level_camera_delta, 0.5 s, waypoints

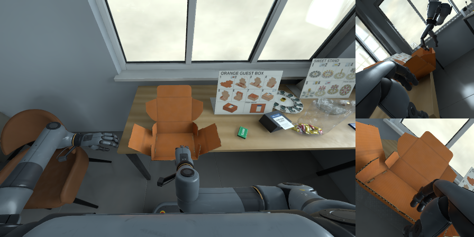R 10 580 222, 0 98 19, -2 -19 98, 39, tips 17 19 123, 26 74 124, 6 74 124, -15 76 121. L -365 600 298, 50 86 8, -85 50 -16, 56, tips 17 -10 124, 27 -82 125, 6 -82 125, -16 -83 121. Base. Head -1 50. Camera 1440, 0 77 64, 100 0 0

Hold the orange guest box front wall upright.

R499508503505500500501t500500500i500501500m500501500r500500500 L499498502500500500499t500499500i500499500m500500500r500500500 B500500500
